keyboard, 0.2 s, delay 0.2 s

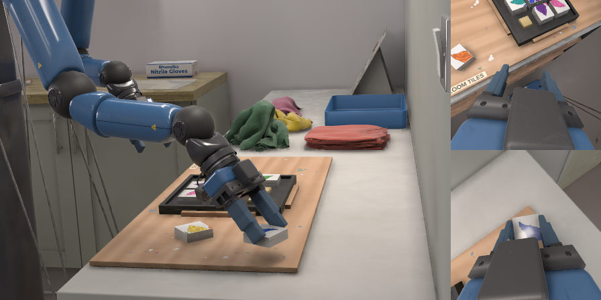R 50 395 1159, 53 73 -43, -63 0 -78, 53. L -196 361 1753, 44 72 -54, -77 0 -63, 70. Base. Camera 459, -1 22 98, 100 5 0

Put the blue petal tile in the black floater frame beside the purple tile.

R> a6 r7 w29 q8 x9
